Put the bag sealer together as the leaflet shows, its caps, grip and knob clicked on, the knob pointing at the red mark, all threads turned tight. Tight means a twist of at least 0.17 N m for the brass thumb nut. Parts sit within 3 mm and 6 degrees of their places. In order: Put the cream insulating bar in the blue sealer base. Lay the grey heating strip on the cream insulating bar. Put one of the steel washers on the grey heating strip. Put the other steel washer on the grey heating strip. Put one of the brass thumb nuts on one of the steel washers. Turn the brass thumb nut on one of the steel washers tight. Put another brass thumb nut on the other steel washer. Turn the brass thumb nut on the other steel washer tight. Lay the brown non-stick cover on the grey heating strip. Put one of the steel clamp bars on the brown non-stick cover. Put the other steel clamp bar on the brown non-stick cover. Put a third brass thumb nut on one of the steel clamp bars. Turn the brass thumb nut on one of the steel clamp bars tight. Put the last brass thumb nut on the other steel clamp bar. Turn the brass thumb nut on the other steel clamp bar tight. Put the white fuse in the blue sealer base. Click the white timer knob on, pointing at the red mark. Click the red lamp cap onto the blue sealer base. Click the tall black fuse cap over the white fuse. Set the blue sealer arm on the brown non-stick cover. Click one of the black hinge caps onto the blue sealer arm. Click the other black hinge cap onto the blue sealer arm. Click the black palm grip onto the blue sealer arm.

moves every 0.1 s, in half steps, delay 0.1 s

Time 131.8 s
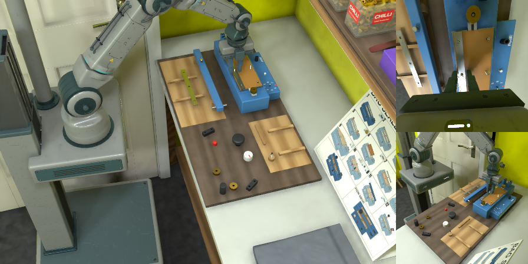C550 R533828598499600500596501528021e473720558

R460460494
R425474489
R403496486
R396520485
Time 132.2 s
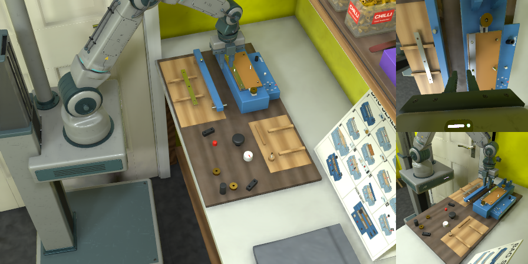C550 R523821596500600500596500528021e465713555

R399538487
R403544486
R413552486
R427556488
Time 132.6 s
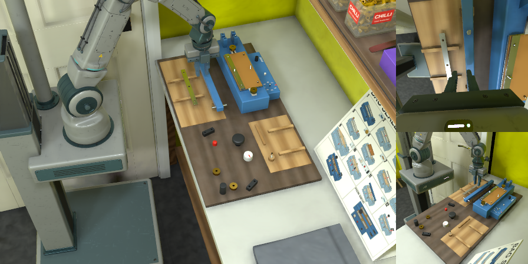C550 R502829593500600500596500528021e455707554

R449550493
R472534497
R489518497
hold
